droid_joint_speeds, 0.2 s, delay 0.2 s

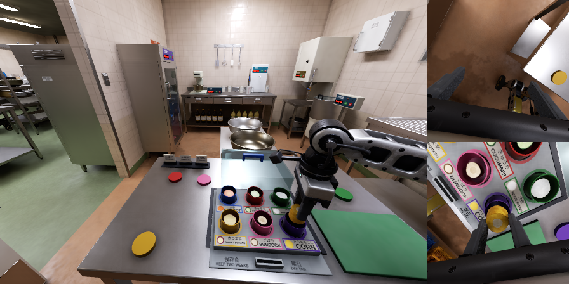R joints 87 63 -80 120 -87 97 -11, 374 -253 105, 0 0 -100, 93 -38 0, 36. L joints 111 94 -79 118 -81 112 41, 307 428 219, 14 4 -99, 26 -96 -1, 110. Torso joints 378. Base. Camera 131 -6 431, 89 -6 -45, -7 -100 0

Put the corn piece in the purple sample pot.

[-0.11, 0.01, -0.06, 0.00, -0.12, -0.11, -0.01, 0.68, 0.00, 0.00, 0.00, 0.00, 0.00, 0.00, 0.00, 0.00, 0.000, 0.000, 0.000, 0.00]
